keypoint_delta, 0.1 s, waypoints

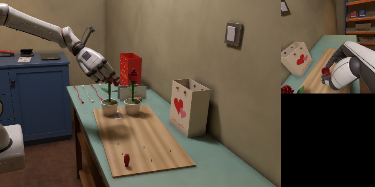R -105 360 1220, 63 72 27, 40 0 -92, 13, tips 21 42 176, 22 89 178, 9 64 89, -14 60 80, -31 59 73. Camera 611, 1 33 94, 100 -4 0

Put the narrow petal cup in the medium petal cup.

R479477531499499501491499526t501510498i501490497m500500500r500500500l501500500
